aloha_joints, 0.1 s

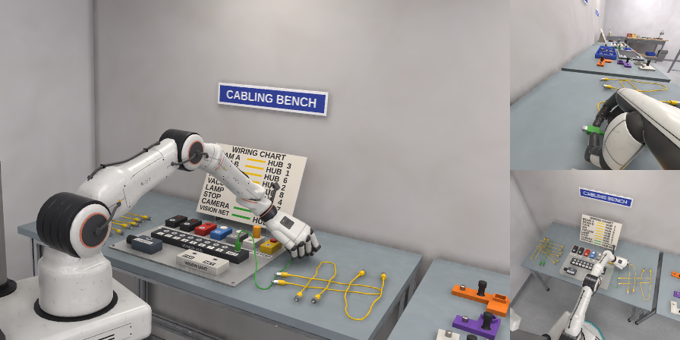R joints -16 65 59 -74 56 131, 904 87 12, 50 9 -86, 17 -99 0, 1, tips 25 50 154, 26 81 157, 9 63 91, -14 58 81, -31 59 74. Torso joints 573. Base. Camera -343 -965 671, 67 71 -22, 73 -68 6
[-0.277, 1.136, 1.029, -1.296, 0.976, 2.282, 0.01, 0.025, 0.050, 0.154, 0.026, 0.081, 0.157, 0.009, 0.063, 0.091, -0.014, 0.058, 0.081, -0.031, 0.059, 0.074, 0.573, 0.000, 0.000, 0.000]

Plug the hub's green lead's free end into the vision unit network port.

[-0.285, 1.061, 1.084, -1.298, 1.003, 2.207, 0.00, 0.026, 0.060, 0.150, 0.027, 0.071, 0.152, 0.009, 0.064, 0.088, -0.014, 0.060, 0.079, -0.030, 0.059, 0.072, 0.573, 0.000, 0.000, 0.000]
